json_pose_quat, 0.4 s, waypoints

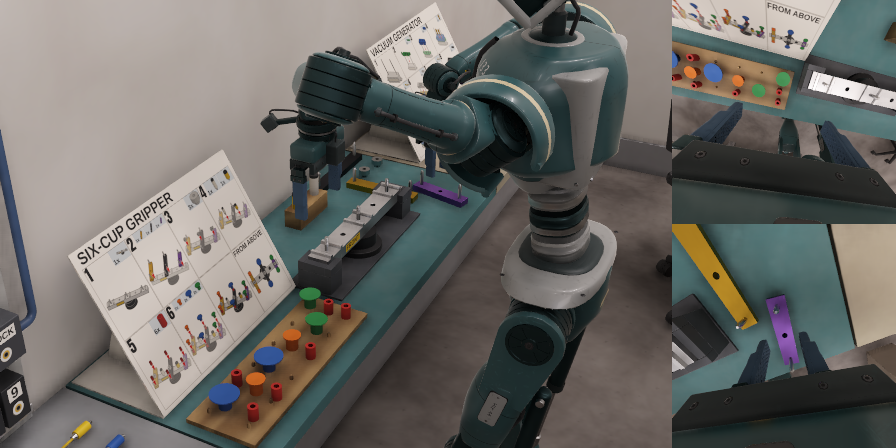R 329 -290 70, -1 0 -100, -22 -98 1, 42. L 347 231 242, 0 0 -100, 0 -100 0, 110. Base. Camera -351 1486 1027, 40 -76 -50, -88 -47 0
{"right": {"position": [0.329, -0.290, 0.070], "rotation": [0.002, 0.994, -0.111, -0.006], "gripper": 0.042}, "left": {"position": [0.347, 0.231, 0.242], "rotation": [0.000, -1.000, -0.001, 0.000], "gripper": 0.110}, "base": [0.000, 0.000, 0.000]}

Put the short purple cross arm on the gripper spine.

{"right": {"position": [0.319, -0.286, 0.019], "rotation": [0.003, 0.994, -0.111, 0.000]}}
